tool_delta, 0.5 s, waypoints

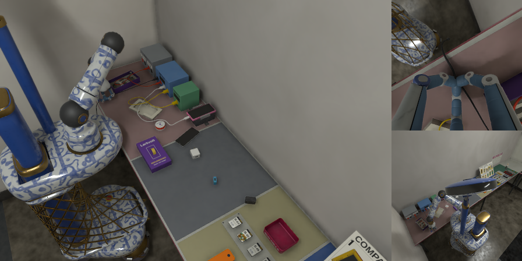R -518 1172 1344, 1 100 1, 50 -1 87, 0, tips 0 -6 131, 6 3 132, -4 2 132. Base. Camera 1180, 0 73 69, 100 0 0

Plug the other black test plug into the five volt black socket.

R490498490500500500522t500517485i474486471m524487473 B500500500
